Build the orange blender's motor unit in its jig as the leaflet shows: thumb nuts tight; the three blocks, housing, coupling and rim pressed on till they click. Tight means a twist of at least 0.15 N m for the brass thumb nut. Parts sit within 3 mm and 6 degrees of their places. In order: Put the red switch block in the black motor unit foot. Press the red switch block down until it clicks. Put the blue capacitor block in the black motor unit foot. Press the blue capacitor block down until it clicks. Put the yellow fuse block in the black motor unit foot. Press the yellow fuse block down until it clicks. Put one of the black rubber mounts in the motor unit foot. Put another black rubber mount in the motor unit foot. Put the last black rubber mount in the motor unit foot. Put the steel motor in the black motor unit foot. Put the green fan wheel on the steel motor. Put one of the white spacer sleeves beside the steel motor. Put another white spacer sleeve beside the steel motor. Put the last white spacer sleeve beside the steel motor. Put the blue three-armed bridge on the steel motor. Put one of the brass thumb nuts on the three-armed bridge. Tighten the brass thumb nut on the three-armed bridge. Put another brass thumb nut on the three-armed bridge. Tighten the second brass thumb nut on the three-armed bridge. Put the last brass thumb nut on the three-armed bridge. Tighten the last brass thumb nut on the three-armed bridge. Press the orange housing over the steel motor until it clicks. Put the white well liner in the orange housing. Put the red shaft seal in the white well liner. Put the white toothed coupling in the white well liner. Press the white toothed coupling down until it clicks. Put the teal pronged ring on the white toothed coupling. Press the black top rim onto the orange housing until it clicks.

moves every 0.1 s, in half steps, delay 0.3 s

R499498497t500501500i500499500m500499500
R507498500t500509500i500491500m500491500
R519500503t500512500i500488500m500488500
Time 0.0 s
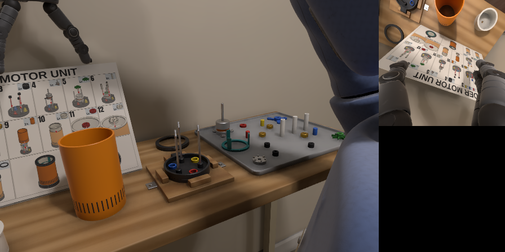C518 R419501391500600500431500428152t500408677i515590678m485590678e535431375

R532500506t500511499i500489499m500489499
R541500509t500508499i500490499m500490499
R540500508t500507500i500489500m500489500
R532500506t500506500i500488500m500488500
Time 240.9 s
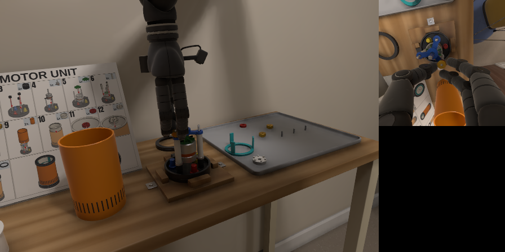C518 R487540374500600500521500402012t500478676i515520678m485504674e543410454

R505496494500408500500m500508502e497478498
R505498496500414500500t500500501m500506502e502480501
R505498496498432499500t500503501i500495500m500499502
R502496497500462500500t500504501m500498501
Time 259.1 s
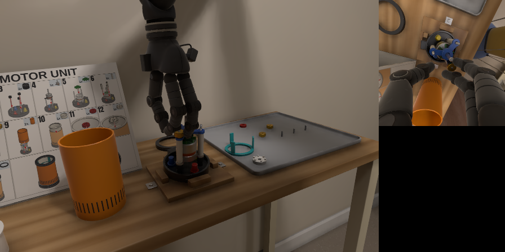C518 R487539376500600499565499424026t500473677i515534680m485509673e544406454

Rt500505500i500497499m500506505
Rt500505500i500498499m500505505
Rt500505500m500505505
R503508500t500505500m500504504
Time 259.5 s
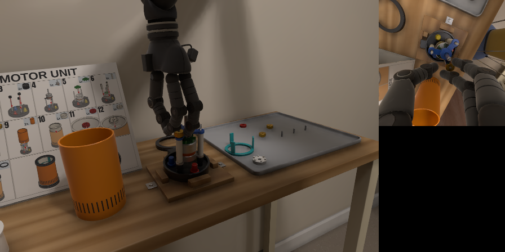C518 R487539375500600499566499425016t500481676i515532679m485505673e544406454

Rt500505500i500498499m500503504
Rt500502499i500497499m500505503
Rt500510494i500489497m500498499
Rt500521488i500479494m500490495
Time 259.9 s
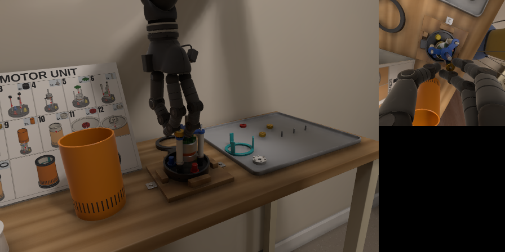C518 R487539375500600499566499425008t500488677i515533679m485503675e544406454

Rt500526485i500475492m500486492
Rt500517491i500480495m500491496
Rt500510494i500486496m500496498
Rt500503498i500490498m500501501
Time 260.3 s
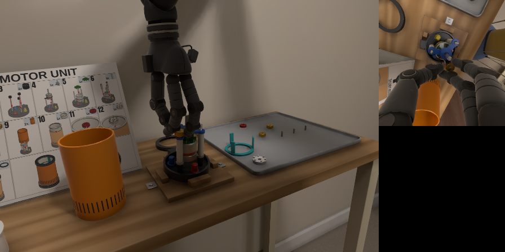C518 R488539375500600499566499425000t500494674i515531678m485502674e544407454

Rt500498500i500495499m500505503
Rt500494502i500498500m500508504
Rt500495501
Rm500508504
Ri500496499m500508503
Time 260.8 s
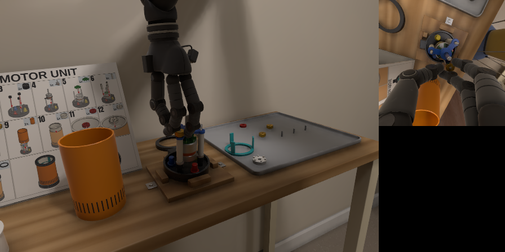C518 R488539375500600499566499425002t500493674i515532678m485502674e544407454

Rt500503498i500493498m500505502
Rt500516492i500482495m500495498
Rt500527485i500473491m500487493
Rt500525485i500473491m500486492
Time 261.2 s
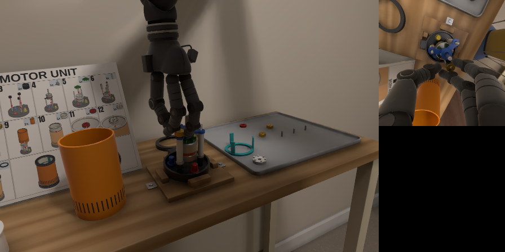C518 R487539376500600499566499425008t500488675i515533678m485503674e544407454

Rt500516491i500479494m500491496
Rt500509495i500484496m500496499
Rt500503497i500488497m500501501
Rt500498500i500493499m500506503
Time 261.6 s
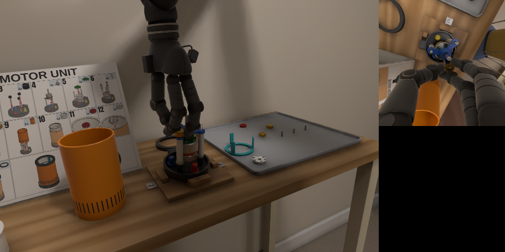C518 R488539375500600499566499425000t500495672i515530678m485501673e544407454

Rt500493502i500497499m500510504
Rt500493503i500498500m500511505
Rt500494502i500497499m500511505
hold
Rt500509496i500487497m500501501
